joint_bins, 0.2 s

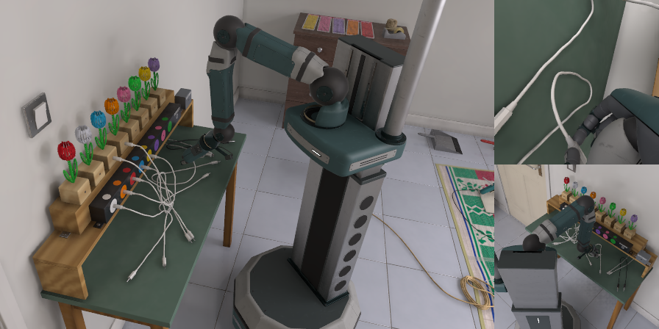R joints 52 67 119 -50 -70, 332 -390 60, -19 -67 -72, 97 -2 -24, 1, tips 18 34 107, 19 55 108, 7 45 63. Torso joints 730. Base. Camera 877 855 1040, -44 -68 -59, -86 50 7

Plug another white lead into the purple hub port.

112 103 124 185 95 0 128 128 128 128 128 128 128 128 128 128 128 128 128
